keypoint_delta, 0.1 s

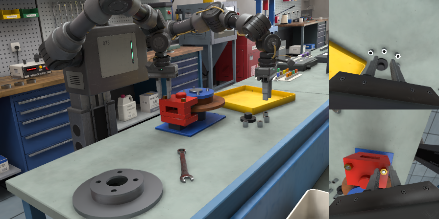R -23 315 1258, 0 100 0, -94 0 33, 26. L 383 348 1261, 0 100 0, -53 0 -85, 34. Base. Camera 459, -2 29 96, 100 7 0

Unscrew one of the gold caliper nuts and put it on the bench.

R500500500489500482511500517 L500500500 B500500500
